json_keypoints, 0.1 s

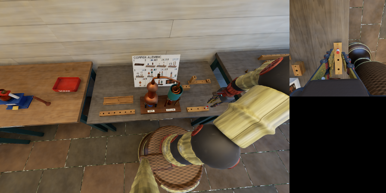R 332 -376 127, 0 0 -100, -100 -1 0, 25. Base. Camera 39 182 873, 47 -3 -88, -6 -100 0
{"arm": {"points": [332.1, -376.3, 247.2, 354.8, -375.6, 127.3, 310.2, -376.0, 127.2]}, "base": [0.0, 0.0, 0.000]}

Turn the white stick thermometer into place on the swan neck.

{"arm": {"points": [331.9, -375.2, 229.4, 354.8, -375.4, 109.6, 310.2, -375.9, 109.3]}}
